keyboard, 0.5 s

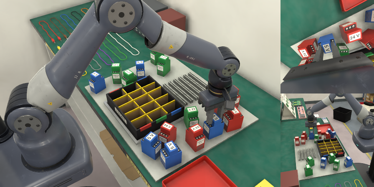R 199 669 633, 0 100 1, -92 0 -39, 27. Base. Camera 756, -5 65 76, 100 7 0

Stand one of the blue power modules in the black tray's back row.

> a4 r70 w2 q1 x27
